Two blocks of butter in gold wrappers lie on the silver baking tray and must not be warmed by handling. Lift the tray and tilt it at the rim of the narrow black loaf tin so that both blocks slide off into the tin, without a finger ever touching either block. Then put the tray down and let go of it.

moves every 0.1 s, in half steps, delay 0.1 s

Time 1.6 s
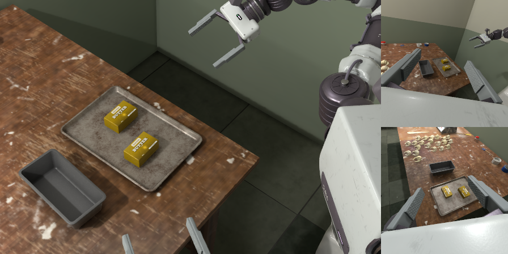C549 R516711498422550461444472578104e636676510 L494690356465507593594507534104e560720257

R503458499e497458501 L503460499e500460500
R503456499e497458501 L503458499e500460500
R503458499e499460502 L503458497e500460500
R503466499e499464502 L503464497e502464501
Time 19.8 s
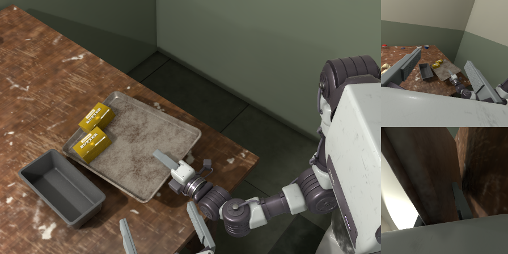C549 R485783468427497568516597521032e595764426 L494677356465507593594507534104e561705257

R517490494524500498500
R517488494523500500500
R515488493525500503500
R515490493525500503500
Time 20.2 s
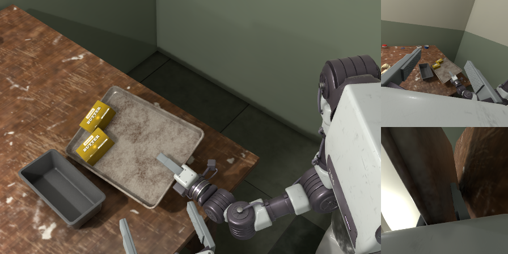C549 R488783466426496567524592532026e597763427 L494677356465507594594507534104e561705257

R515490493525500503500
R515488493525500503500
R517488494523500500500
R517490494522500499500
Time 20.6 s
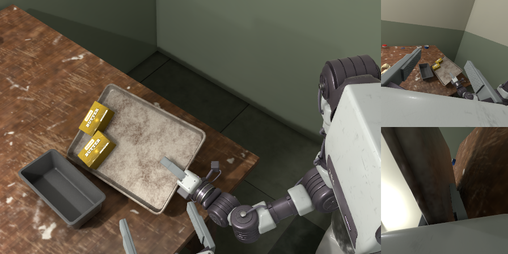C549 R490784464426492566530585544023e599763427 L494677356465507593594507534104e561705257

R517492495520502499500
R515494495520502497500
R511494493516500497500
R510494497511500500500
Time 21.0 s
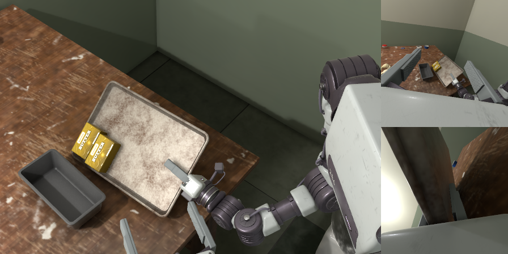C549 R493784462425489565535577553021e600763427 L494677356465507593594507534104e561705257

hold
hold
hold
R502490501507500505500
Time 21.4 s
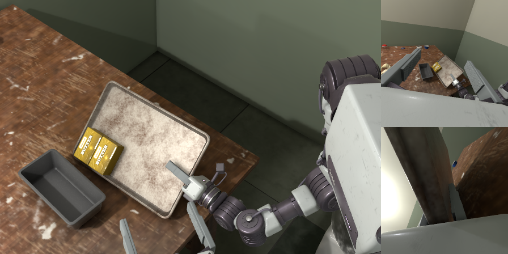C549 R494784462425489565537575555020e601763428 L494677356465507594594507534104e561705257

R501488498509500503500
R498484495513502500500
R496480492513502499500
R495480490515502499500
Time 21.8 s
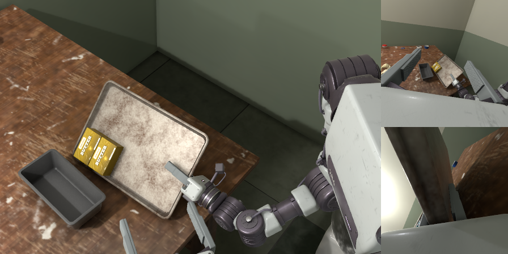C549 R493783461425489565539571559020e601763428 L494677356465507594594507534104e561705257

R495480492515500499500
R498482495514500503500
R499484497512498507500
R501484498511498510500
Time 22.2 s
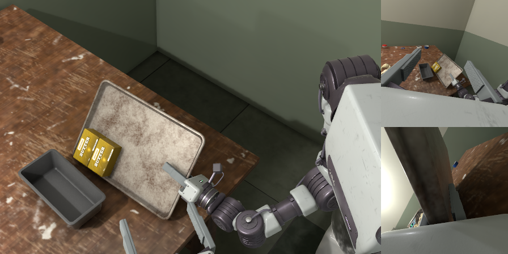C549 R492781459424488564543564563020e600763428 L494677356465507594594507534104e561705257

R502484501510498512500
R502484501510498514500
R503482503511498517500
R503482503511498517500
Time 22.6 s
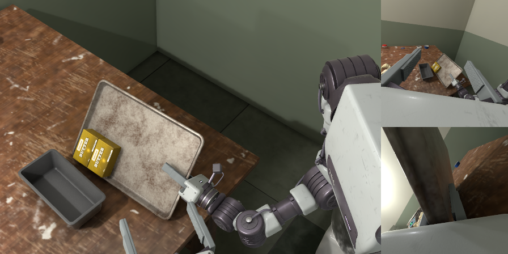C549 R491781458423486562542562566020e600763429 L494677356465507594594507534104e561705257

R503482503511498517500
R504484501509500516500
R504482501509500516500
hold
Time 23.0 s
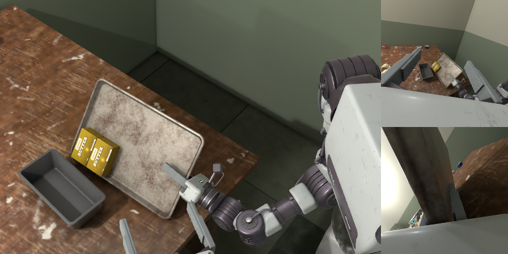C549 R491780458422482560539562568020e600764430 L494677356465507593594507534104e561705257

hold
hold
R503484503
R503482503
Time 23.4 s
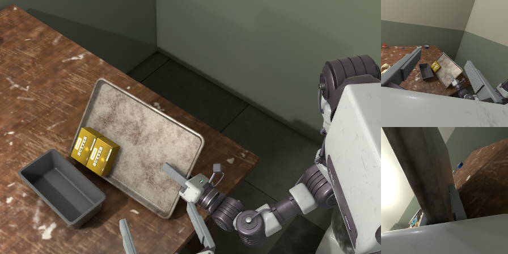C549 R491780458422482560539561569020e600764430 L494677356465507593594507534104e561705257

R504478501
R502474501508500514500
R502470501
R501464498
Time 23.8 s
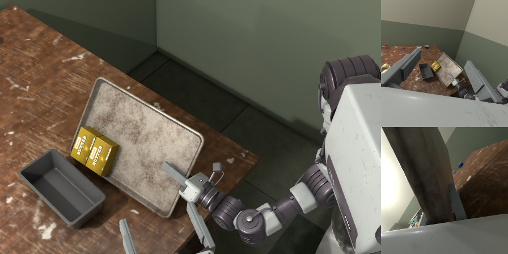C549 R491778458422482560539561569021e600764431 L494677356465507593594507534104e561705257

R501460498508500514500
R501458498
R499454497508500514500
R498452495508500514500
